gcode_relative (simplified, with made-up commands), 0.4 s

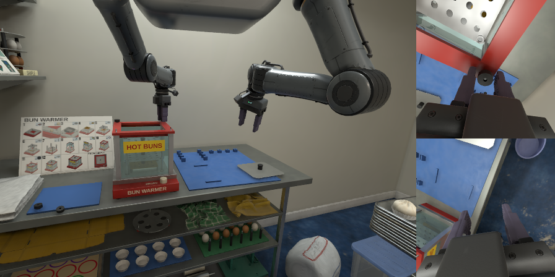R 295 -226 319, 34 0 -94, -67 -70 -24, 56. L 609 142 284, 0 0 -100, 85 53 0, 34. Base. Camera -573 44 482, 96 -12 -25, -11 -99 5

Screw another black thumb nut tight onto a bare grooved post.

T2 G91 G1 X0.1 Y-0.2 Z-0.2 A-0.2 B-0.1 C19.5 S19.2
